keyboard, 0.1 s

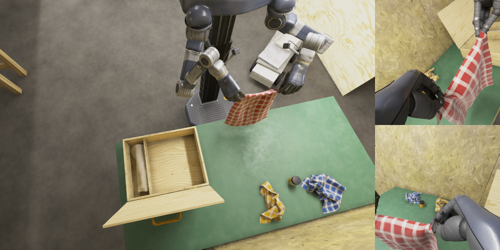R 253 822 497, 59 81 0, 24 -18 -96, 0, tips 14 46 124, 22 53 126, 2 48 126, -13 47 122, -27 48 109. L 464 856 550, -20 98 -9, 24 14 96, 0, tips 20 -46 121, 21 -59 126, 4 -55 124, -13 -51 122, -27 -53 109. Base. Camera 2060, 0 92 39, 100 0 0

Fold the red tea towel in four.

R> s1 L> s1
